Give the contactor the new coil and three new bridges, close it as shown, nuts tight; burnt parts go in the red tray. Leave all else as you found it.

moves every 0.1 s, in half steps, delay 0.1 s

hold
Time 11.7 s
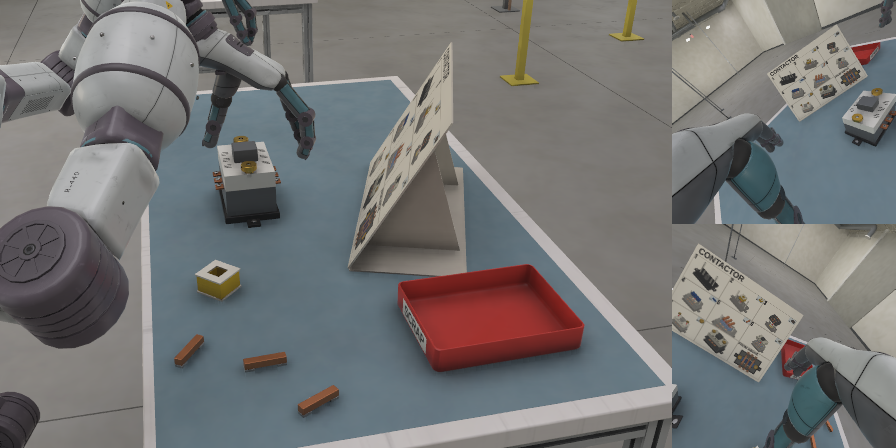C528 R468609516499600500599501485119t521486652i530630654m506630655e425605419 L433607652500600501401500515119t521513652i530370654m506370654e342640677

hold
Ri501500500m501500500
Ri503500500m502500500
Rm503500500
Ri503501500
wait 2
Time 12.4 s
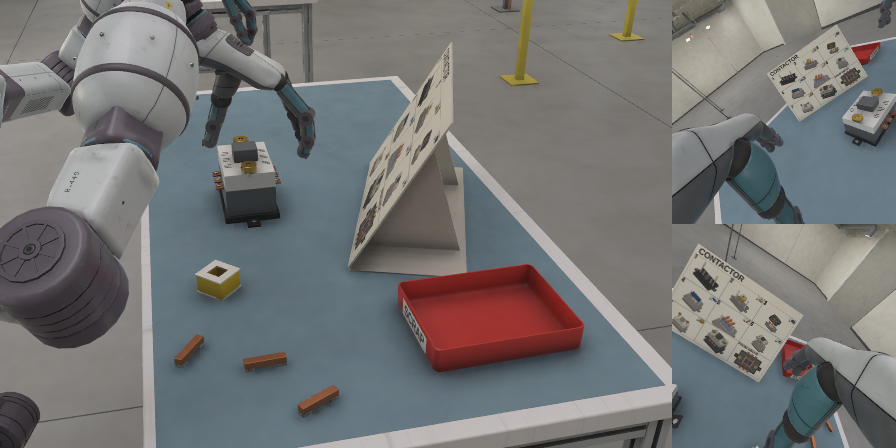C528 R468609516499600500599501485119t521486652i533630654m509630655e425605419 L433607652500600501401500515119t521513652i530370654m506370654e342640677

hold
Ri500497501
R500496500t500503501i500494501m500496500e498488494
R500494500t500507501i500491501m500493500e496478493
R500492500t500510501i500490500m500490500
R500498500t500511501i500490500m500489500
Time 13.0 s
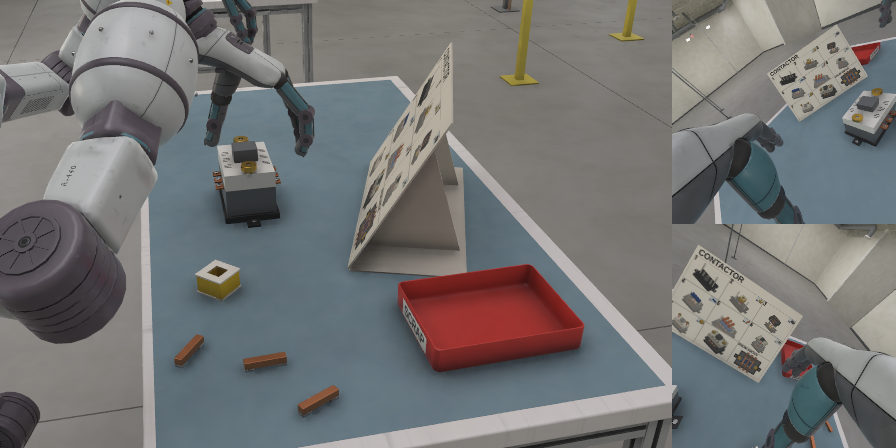C528 R468608516499600499599501485112t521491653i534622655m509625654e425603418 L433607652500600501401500515119t521513652i530370654m506370654e342640677

Rt500510500i500490500m500489500
Rt500510500i500490500m500489500
Rt500511500i500489500m500489500
Rt500511500i500489500m500489500
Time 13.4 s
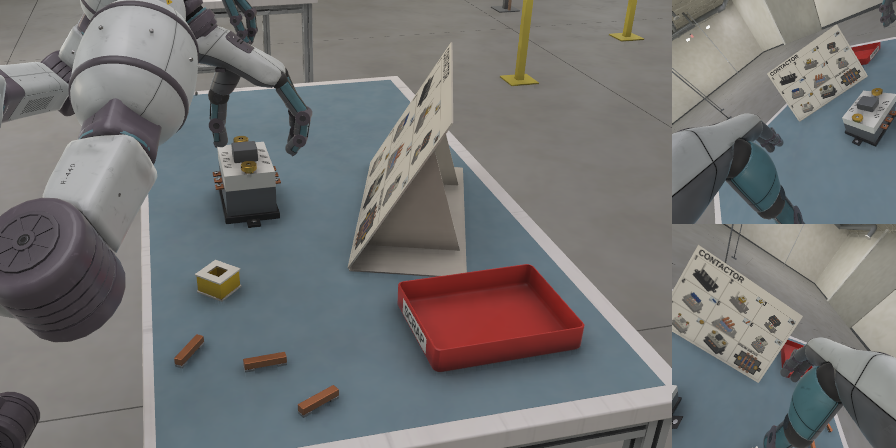C528 R468608516499600500599501485085t522504653i534609655m509611654e425602418 L433607652500600501401500515119t521513652i530370654m506370654e342640677

Rt500511500i500489500m500489500
Rt500510500i500489500m500489500
Rt500509500i500489500m500489500
R499504514500496500500t500509500i500495500m500489500e501494504
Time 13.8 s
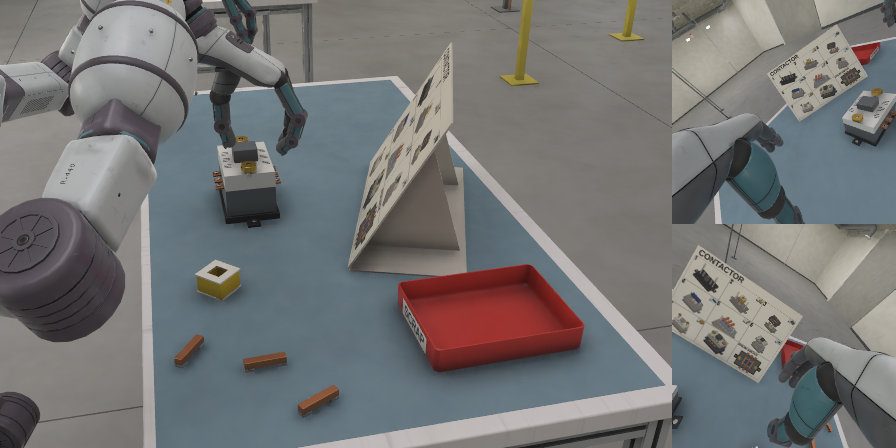C528 R468608516499600500599501485058t521517653i534595655m509597655e425602418 L433607652500600501401500515119t521513652i530370654m506370654e342640677

R496512548502490499500t500509500i500495500m500495500e505482519
R491524591500480497500t500503500m500496500e510464536
R482540628500472497500t500503500e512450555
R474552647500468497500t500502499i500498499m500497499e511438566
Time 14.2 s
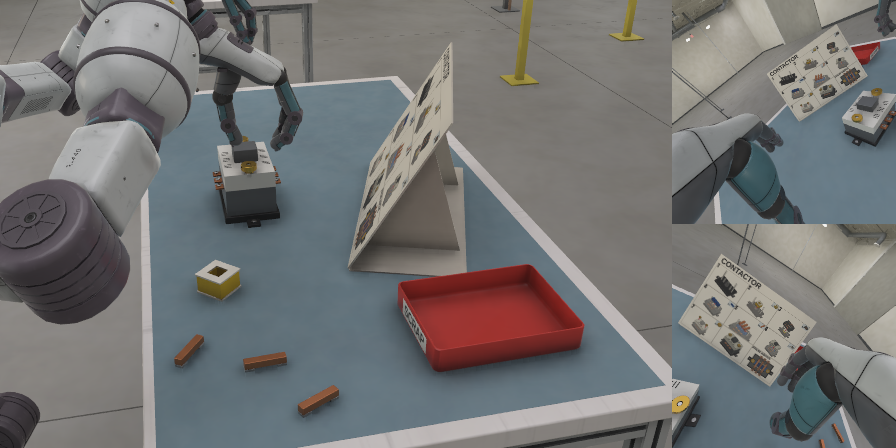C528 R467611528500600499600500494043t521525654i534589655m509589655e426599422 L433607652500600501401500515119t521513652i530370654m506370654e342640677

R467564648502466499500t501510498i499495499m500495499e508436569
R466566630503470500500t500501500i500499500m501500500e504440564
R470560604504476502500t500505500i500498500m500498500e500448552
R477544569504482502500t499497501i500503501m500503501e498464535
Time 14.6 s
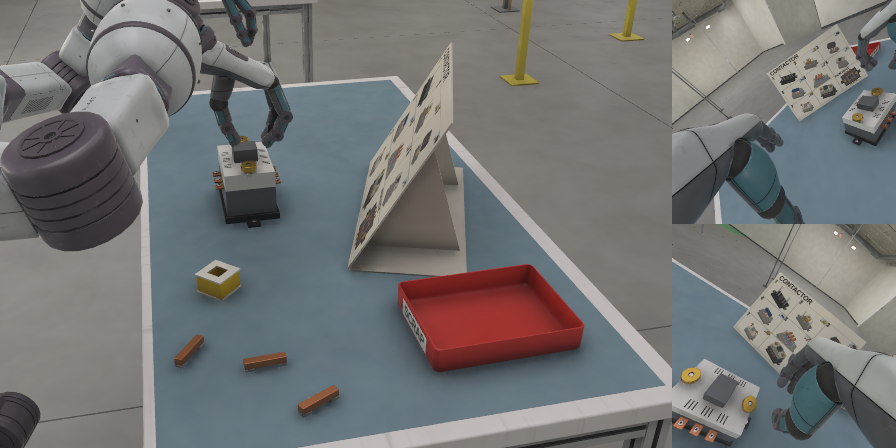C528 R461624557500600499599500516035t522530653i533586654m509586654e427586436 L433607652500600501401500515119t521513652i530370654m506370654e342640677

R487526534i500502500e499484514
R498508510503496500500
R500502500t500498500
hold
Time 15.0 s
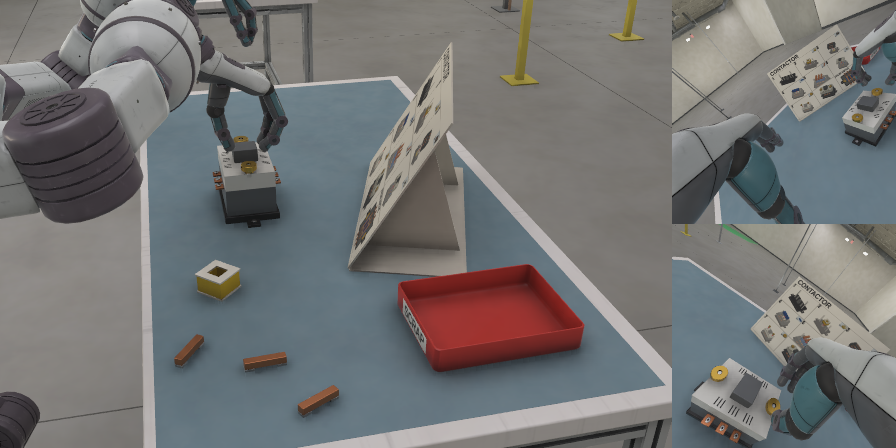C528 R458628563500600500598500522039t521529653i533588654m509588655e427580441 L433607652500600501401500515119t521513652i530370654m506370654e342640677

hold
hold
B500504500
B500512500
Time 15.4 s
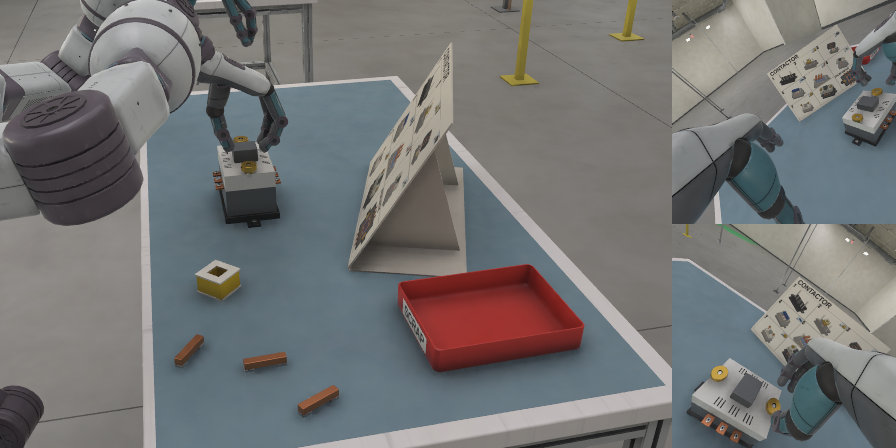C528 R458628563500600500598500522040t521528653i533588654m509588655e427581441 L433607652500600501401500515119t521513652i530370654m506370654e342640677

B500521500
B500527500
B500530499
B500528499
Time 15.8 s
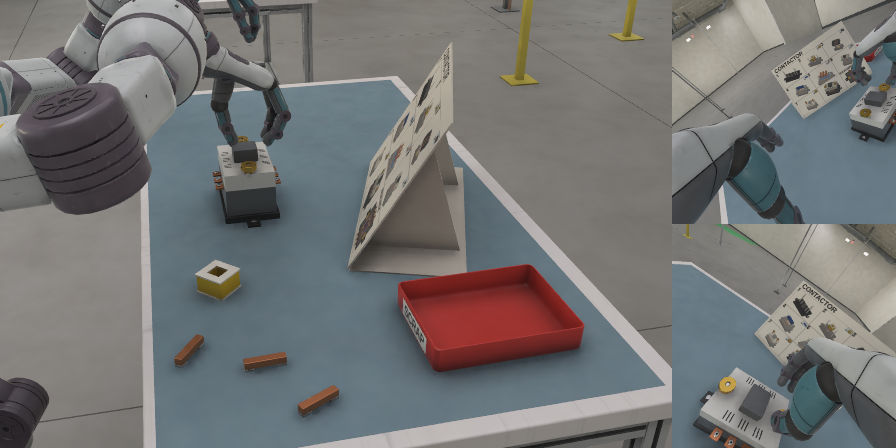C528 R460628572500600500598500522040t521528653i533588654m509588655e428581448 L434607660500600501401500515119t521513652i530370654m506370654e343640684

B500522499
B500513500
hold
hold
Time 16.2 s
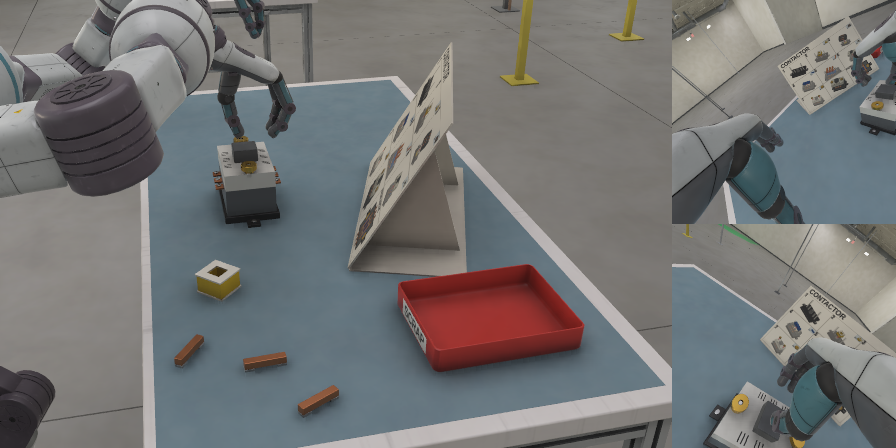C528 R461628580500600500598500522040t521528653i533588654m509588655e429581457 L435607669500600500401500515119t521513652i530370654m506370654e345640693

hold
hold
hold
hold
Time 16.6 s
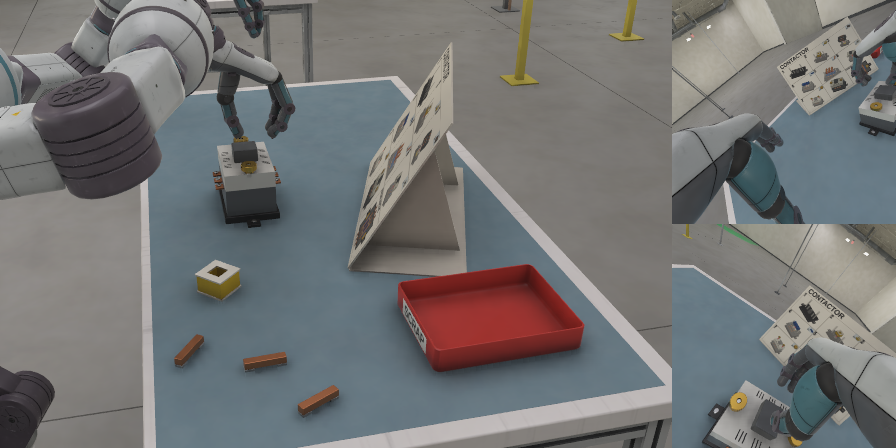C528 R461628579500600500598500522040t521528653i533588654m509588655e429581457 L435606667500600501401500515119t521513652i530370654m506370654e345640693

hold
hold
R497494481
R495490463
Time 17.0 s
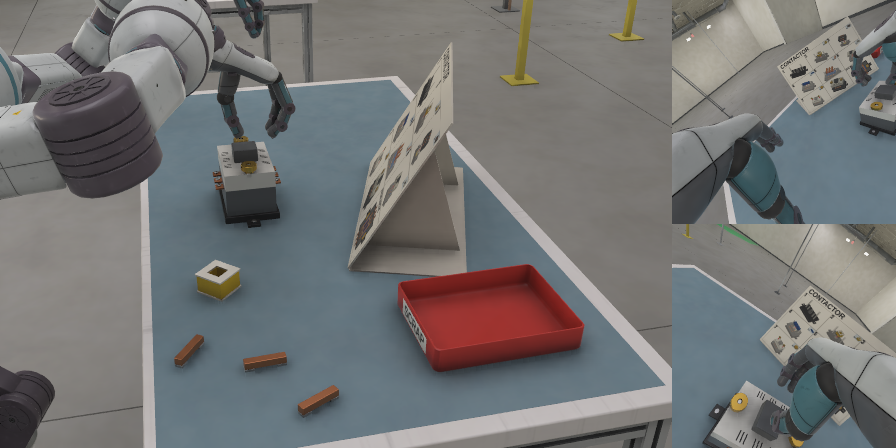C528 R461628579500600500598500522040t521528653i533588654m509588655e429581457 L435607668500600501401500515119t521513652i530370654m506370654e344640693

R490484441
R488482432e484494435
R491486440e484492440
R494498458
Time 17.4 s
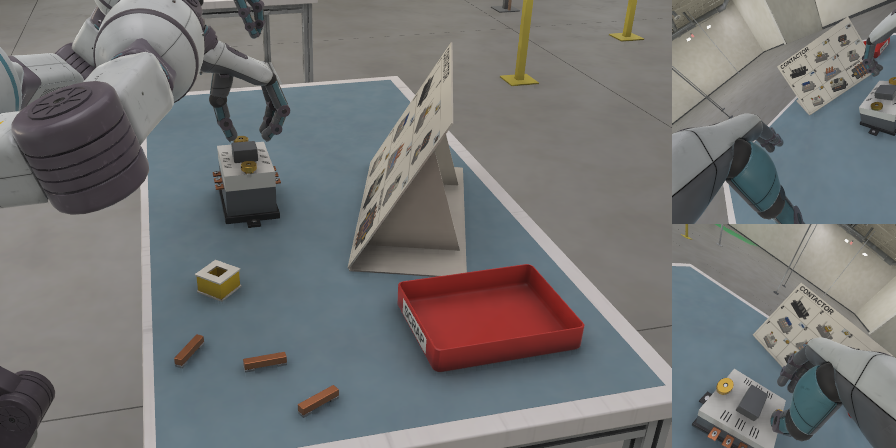C528 R459625567500600501598499522040t521528653i533588654m509588655e427581447 L435607668500600500401500515119t521513652i530370654m506370654e345640693

R498514478
R499524493
R502520499
hold
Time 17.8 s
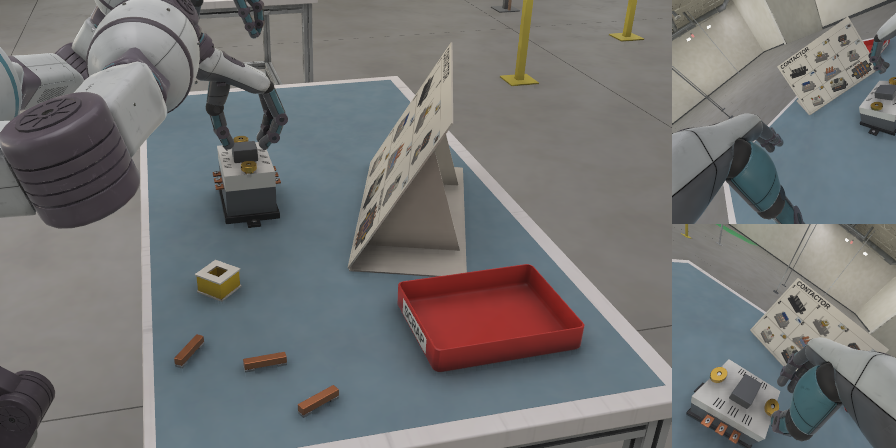C528 R458628563500600500598500522040t521528653i533588654m509588655e426582441 L435607668500600500401500515119t521513652i530370654m506370654e345640693

hold
hold
hold
hold
R501520502
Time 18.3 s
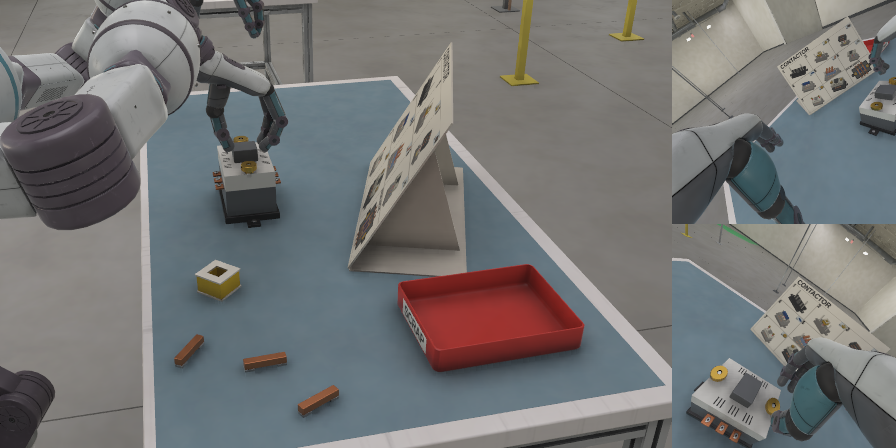C528 R458628563500600500598500522040t521528653i533588654m509588655e426582441 L435607668500600501401500515119t521513652i530370654m506370654e345640693

R501538502
R501548502
R503542500e503518497
R500534500
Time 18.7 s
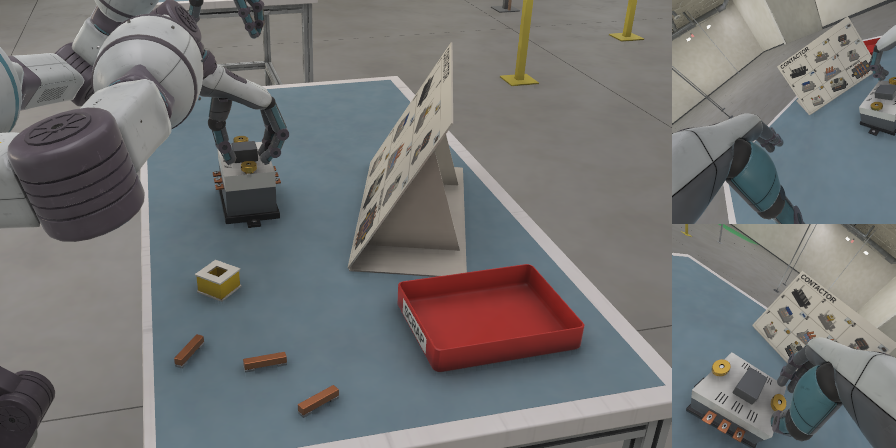C528 R459635563500600500598500522040t521528653i533588654m509588655e427586441 L435607668500600501401500515119t521513652i530370654m506370654e345640693

R499522498
R500510500
hold
hold
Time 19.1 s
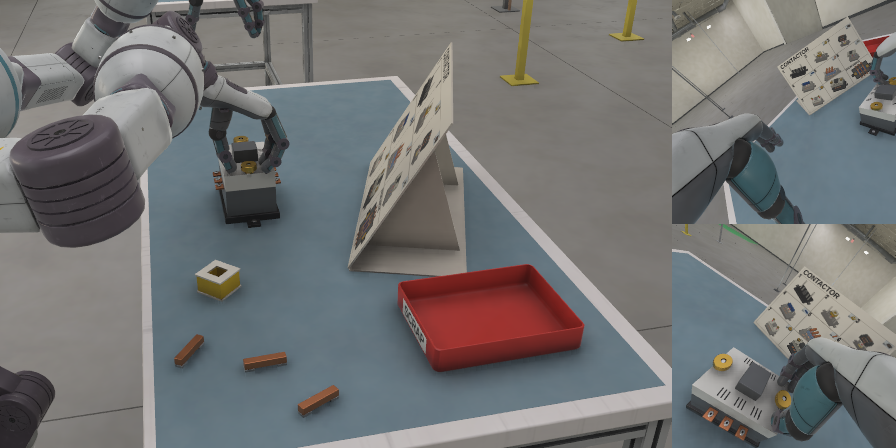C528 R459638563500600500598500522040t521528653i533588654m509588655e427588441 L435606668500600501401500515119t521513652i530370654m506370654e345640693

hold
R500506500
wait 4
R504500476m500499499
R502496456
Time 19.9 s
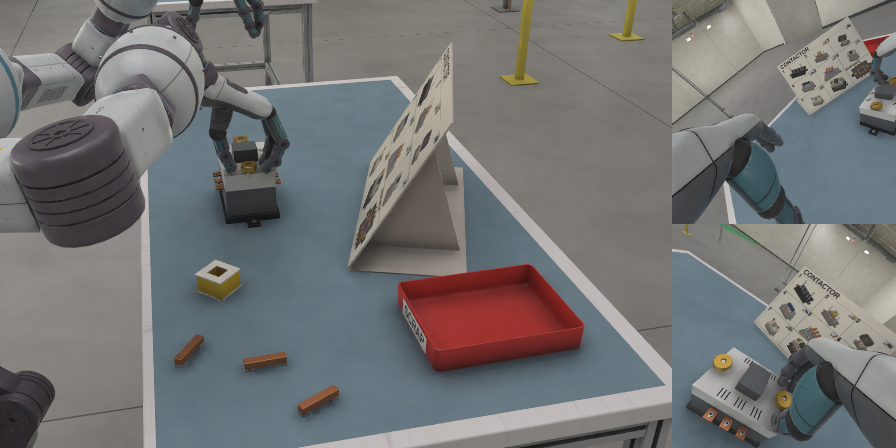C528 R459638563500600500598500522040t521528653i533588654m509588655e427588441 L435607668500600501401500515119t521513652i530370654m506370654e345640693

R487496451
R466496469m500501500e487490469
R471498509m500501501
R485498544
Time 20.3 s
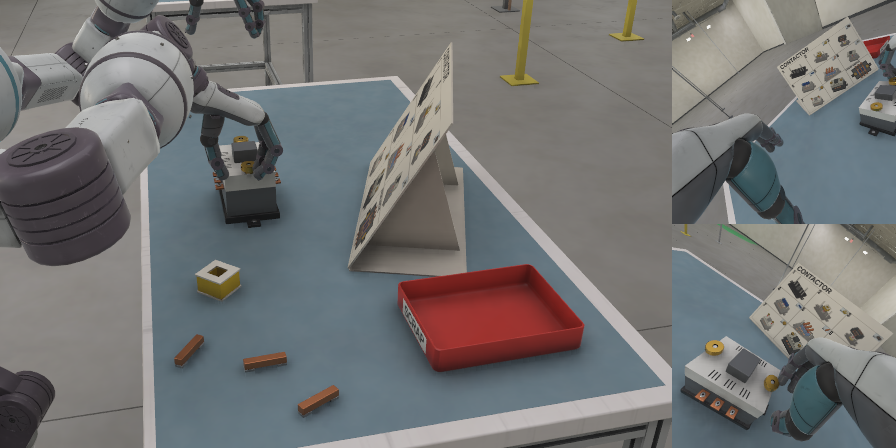C528 R455638555500600501598500521041t522528653i533591655m509588654e425588433 L436606667500600501401500515119t521513652i530370654m506370654e345640693

R484502565
R483500569i501491499
R522498557i500489499e514496551
R562500542i500497500m501492498e511500541
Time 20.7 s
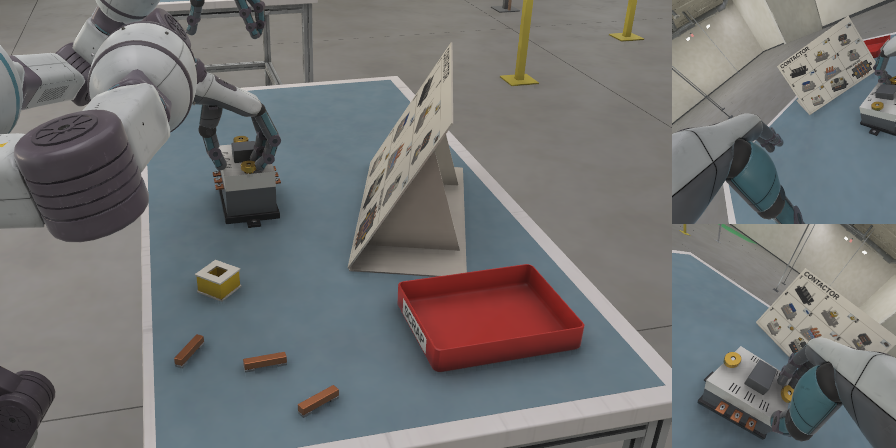C528 R454638566500600500598500521043t522527653i534588654m508595656e428587442 L436607668500600501401500515119t521513652i530370654m506370654e345640693

R561500501i500501500
R530502464m500499500
R516498442i500502500
R514498436
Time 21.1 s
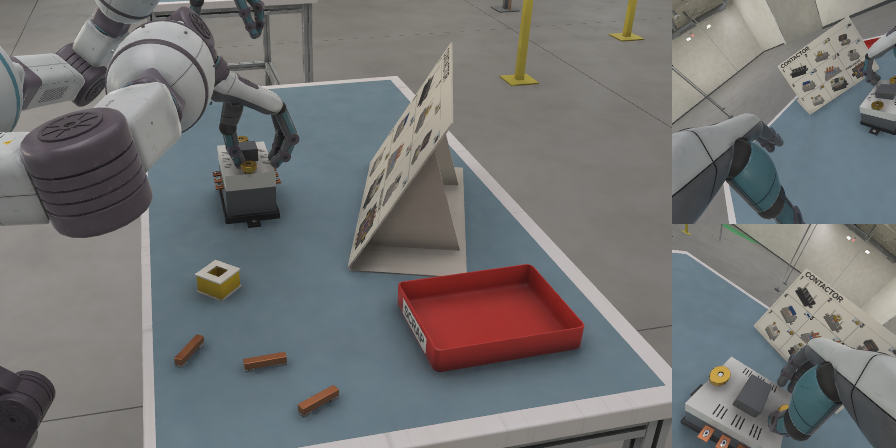C528 R463638566499600500598501522043t527524654i533587654m509588654e428587445 L435607668500600500401500515119t521513652i530370654m506370654e344640693

R480500441t492507499e482500444
R437502459t495509499e483492452
R438500500t499503500
R468498540t501500500
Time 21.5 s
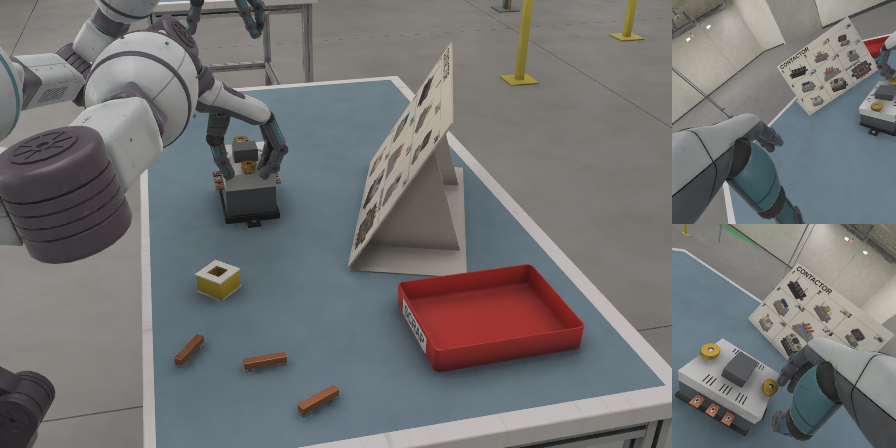C528 R457638555500600501598500522039t520529653i533589654m509588655e425588433 L436607667500600500401500515119t521513652i530370654m506370654e345640693

R480500564
R483502569i501491499
R520500559i500490499e515498555
R562500542i500496500m501493498e511500541
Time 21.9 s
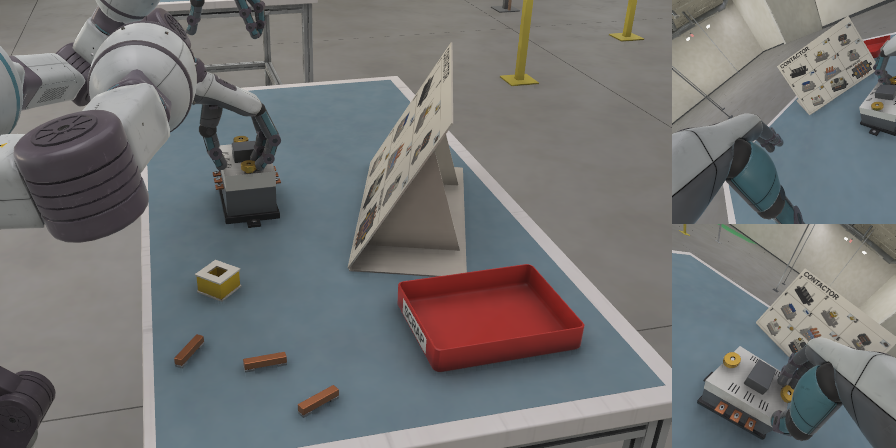C528 R454637566500600500598500521043t521528653i534588654m508595656e428587442 L436607668500600501401500515119t521513652i530370654m506370654e345640693

R561498501i500501500m501495498
R530500464m500499499
R516500442m500500501
R514500436m500501501
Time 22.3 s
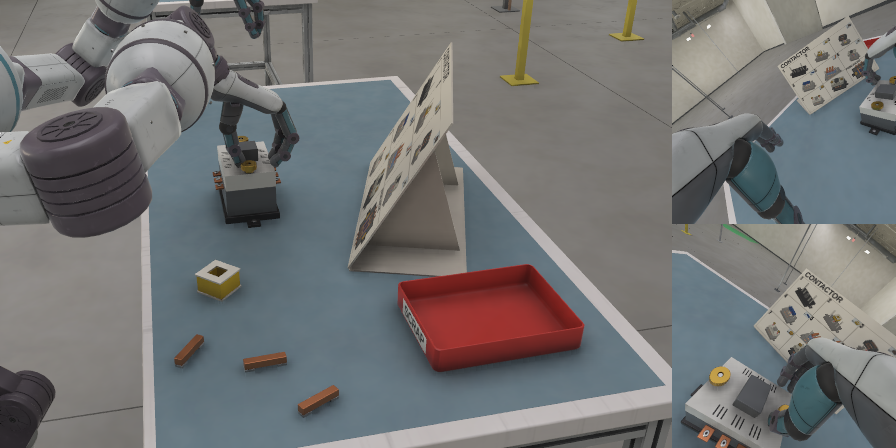C528 R463638566499600500598501522042t527525654i533588654m509587654e428587445 L435607668500600500401500515119t521513652i530370654m506370654e344640693

R478500440t492507499e481496443
R437502459t495509499
R438500500t499502500
R468498540t501500500
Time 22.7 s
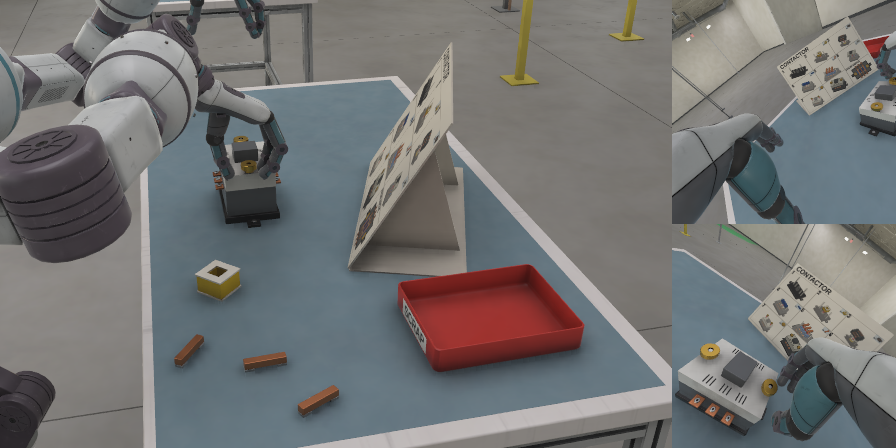C528 R456638555500600501598500522039t520529653i533589654m509588655e425587433 L436607667500600501401500515119t521513652i530370654m506370654e345640693

R481500565
R483500569i501491499e518492566
R520500559i500490499e514494554
R562500542i500497500m501492499e511500541
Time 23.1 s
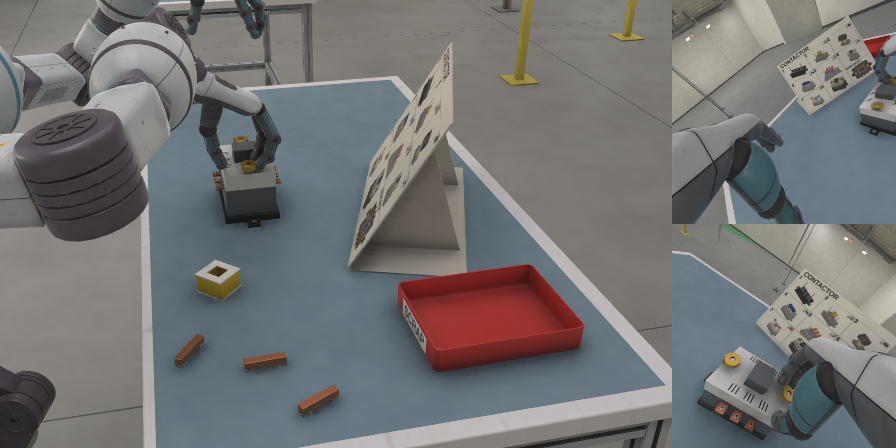C528 R454637566500600500598500521042t521528653i534588654m509595656e428586442 L436607668500600501401500515119t521513652i530370654m506370654e345640693

R561498501i500501500m500495499
R530502464m500499499
R516500442m500501500
R514500436m500501500
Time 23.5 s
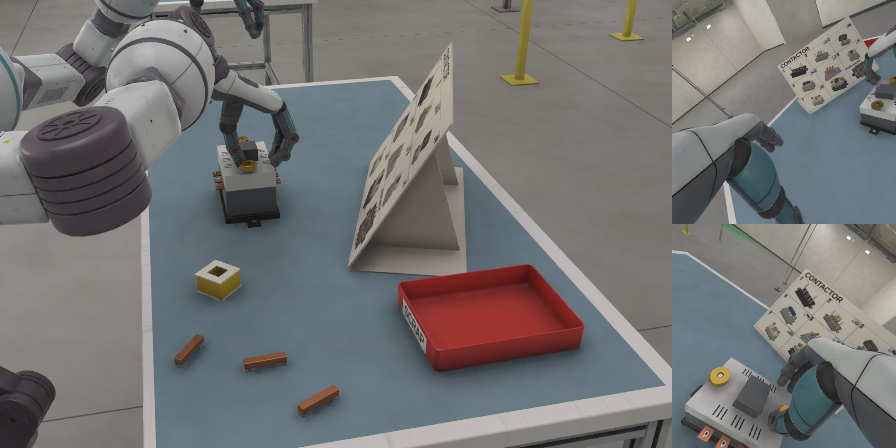C528 R463637566499600500598501522042t527525654i533588654m509587654e428587445 L435607668500600500401500515119t521513652i530370654m506370654e345640693

R478500440t492507499e482502444
R436502457t495509499e483492454
R438500500t499502500e496488495
R468498540t501500500e511492535
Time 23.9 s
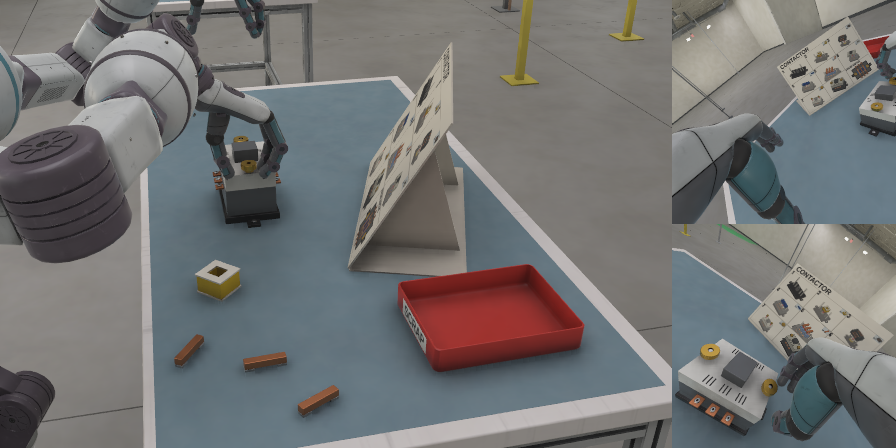C528 R456637555500600501598500521039t520529653i533589654m509588654e425587433 L436607667500600501401500515119t521513652i530370654m506370654e345640693

R481500565e519492560
R483502569i501491499
R520500559i500490499
R560500544i500497500m501493499
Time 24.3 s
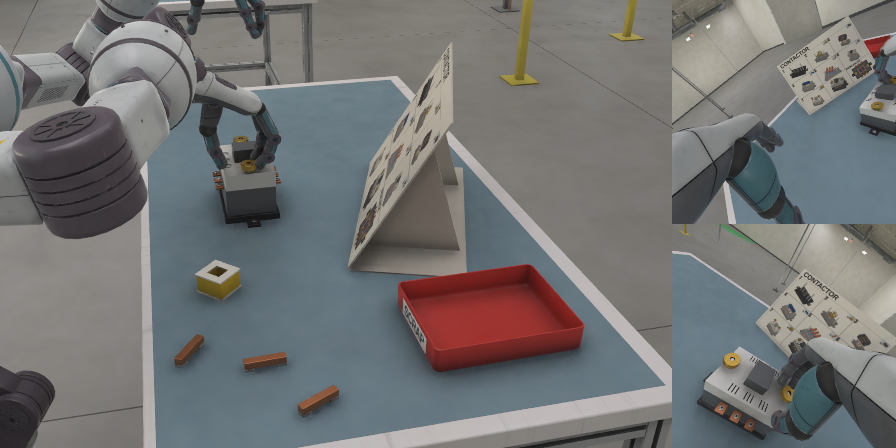C528 R454637566500600500598500521042t521528653i534588654m509594655e427586442 L436607668500600501401500515119t521513652i530370654m506370654e345640693

R561500501i500501500e501504502
R532500463m500499500
R515500440
R514500436
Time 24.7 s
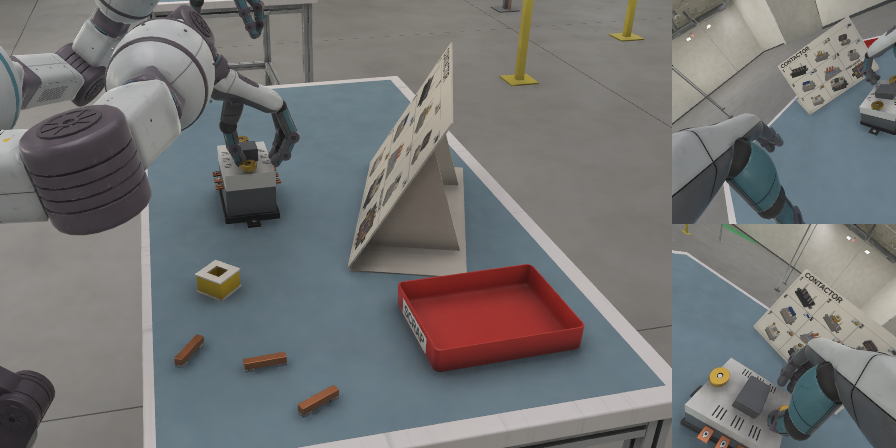C528 R463637566499600500598501522042t528525654i534588654m509588654e428586445 L435607668500600500401500515119t521513652i530370654m506370654e344640693

R478500440t492507499
R437502459t494508499e484494456
R438502500t499502500e496488495
R468498540t501500500e511488538
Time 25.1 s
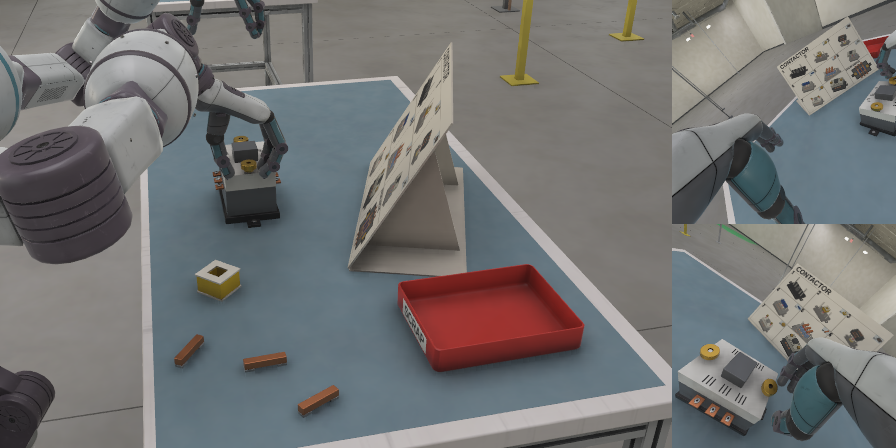C528 R457637555500600501598500522039t519529653i534588654m509588654e425588433 L436607667500600501401500515119t521513652i530370654m506370654e344640693

R480500564t502499500e519492563
R479502565i501492500e518496558
R503498529i500490499m500499500e506494526
R530500496i500496500
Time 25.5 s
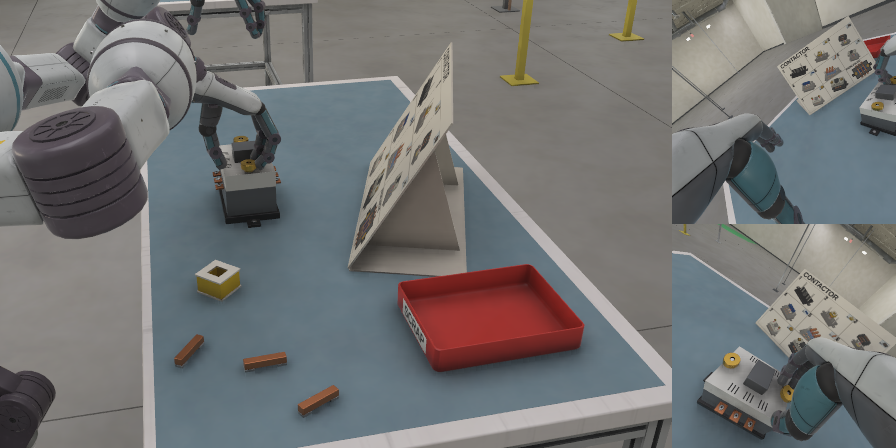C528 R454637565500600500598500521043t521528653i534589655m509595656e427585442 L436607668500600501401500515119t521513652i530370654m506370654e345640693

R533498483i500500499m500492498
R518500490i500502500
Rm500499500
Rm500501500
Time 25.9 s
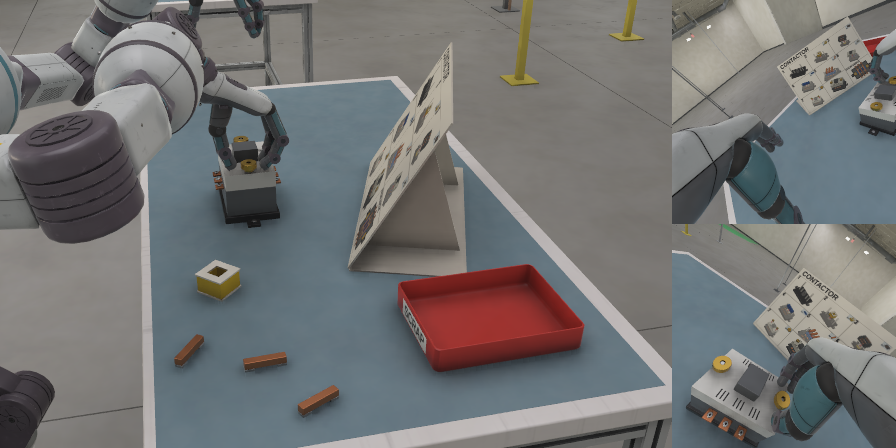C528 R459637563500600500598500522038t521528653i534587654m509587654e427586441 L435607667500600501401500515119t521513652i530370654m506370654e344640693

hold
Rm500501500
R500500494
R505500478
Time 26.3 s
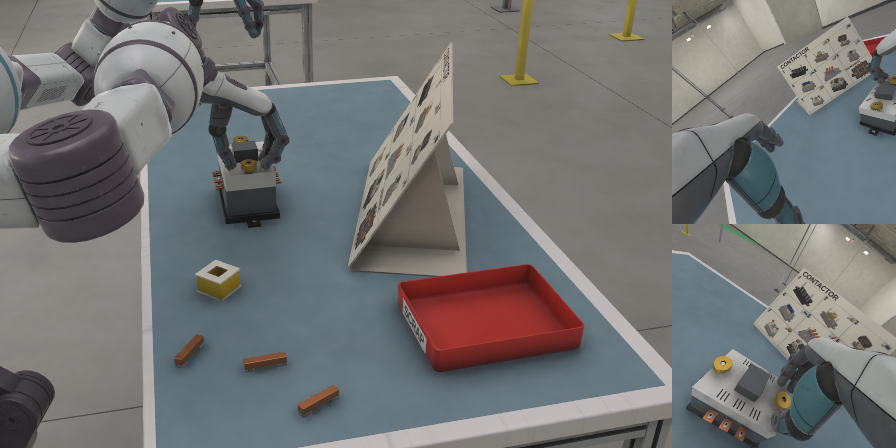C528 R459637563500600500598500522039t521528653i534588654m509588654e427586441 L435607668500600501401500515119t521513652i530370654m506370654e344640693

R503500461
R487500456
R468500472
R472500510e502494509
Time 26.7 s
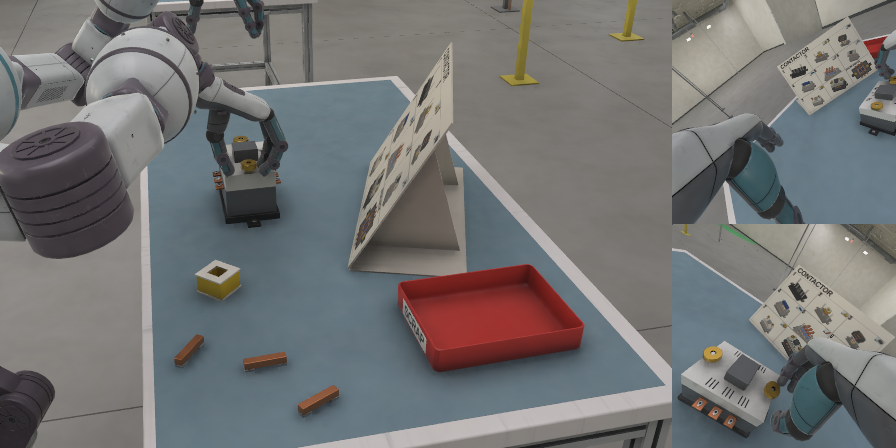C528 R457637556500600500598500522039t521528653i534588654m509588654e425587435 L435607668500600500401500515119t521513652i530370654m506370654e344640693

R486502543e512488542
R485502563i501494499
R481502565i501491499
R522498557i500491499
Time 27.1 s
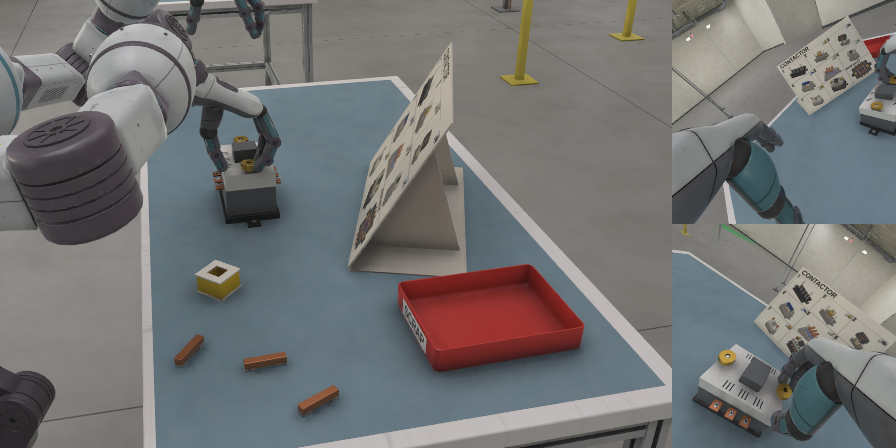C528 R455637563500600500598500521043t521528653i534590655m508593655e427586440 L436607668500600501401500515119t521513652i530370654m506370654e345640693

R563498544i500498500m501492498e512506542
R562498503i500503501m500496499e501504502
R531500466i501505501m500499500e492502465
R516502442e487508443
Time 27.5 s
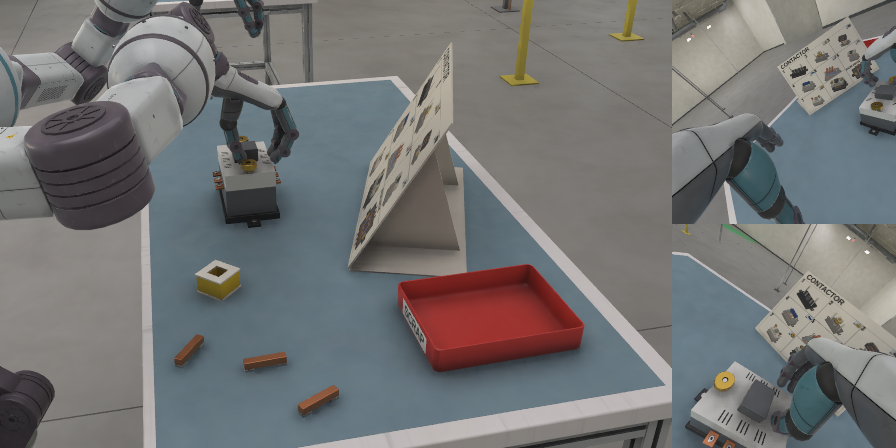C528 R463637569499600500598501522039t523527653i534586654m509587654e429586448 L435607668500600501401500515119t521513652i530370654m506370654e344640693

R514500436i500501500m500501501e484504440
R478502440t491506499m500501500
R439504455t492510499
R440502500t498504500
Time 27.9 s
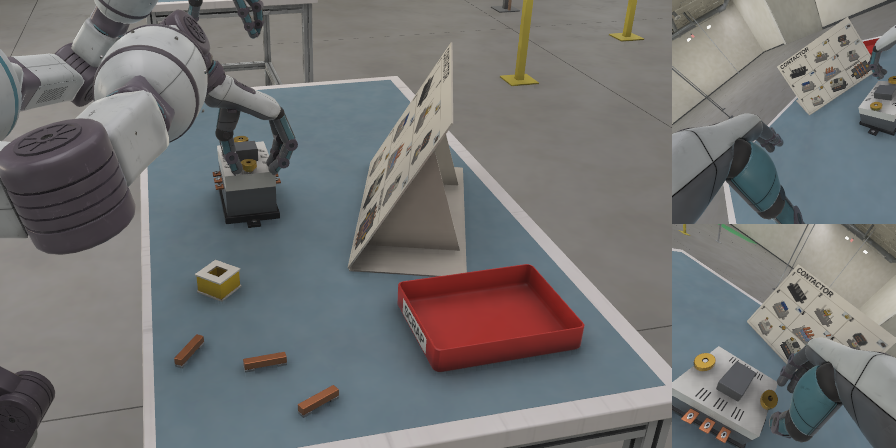C528 R461637557500600501598500521041t521527653i534588655m509588654e426587436 L435607667500600501401500515119t521514652i530370654m506370654e345641693

R468498540t501500500
R480500564e517488561
R483500567i501492499e516486562
R522500557i500492499e514494554
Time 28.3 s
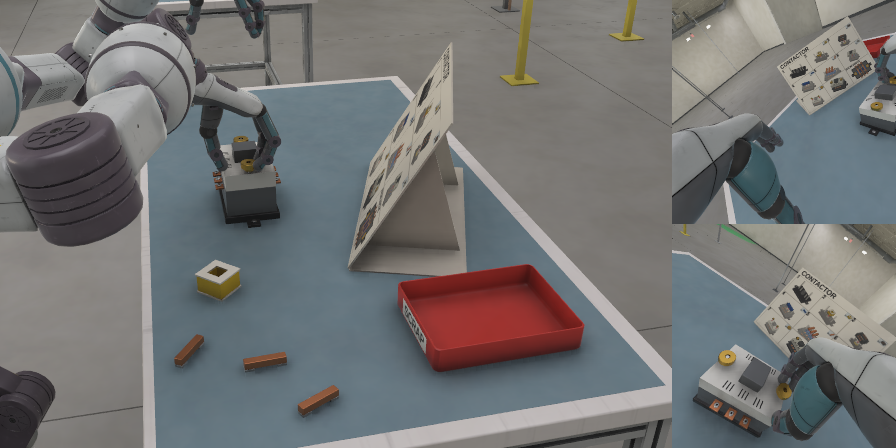C528 R455637563500600500598500521043t521528653i534591655m509593655e427586440 L436607668500600501401500515119t521514652i530370654m506370654e345640693

R563500541i500498500m500492499e512508542
R562498503e503508503
R533500467i501504501m500499500e492502465
R515502443i500502500
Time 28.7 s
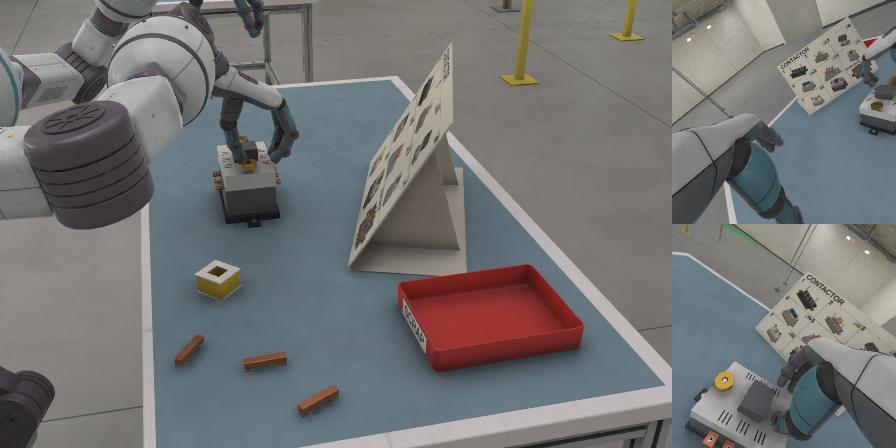C528 R463637569499600500598501522039t523527653i534587655m509587654e429586448 L435607668500600501401500515119t521514652i530370654m506370654e344640693

R513498434i500501500
R479500437t490506499
R439502455t492510499
R440502500t498504500e496490493
